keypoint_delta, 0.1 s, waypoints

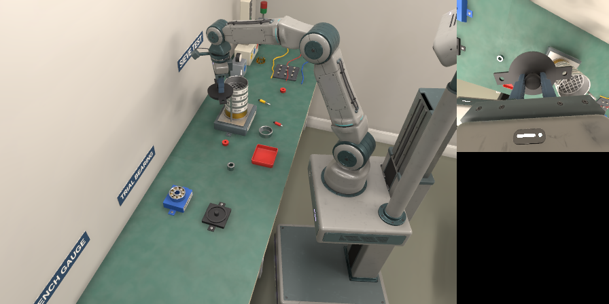R -36 841 1171, 0 100 0, -15 0 99, 28. Base. Camera 1927, 0 71 70, 100 1 0

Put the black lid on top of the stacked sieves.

R529488559492500510508499492 B500500500
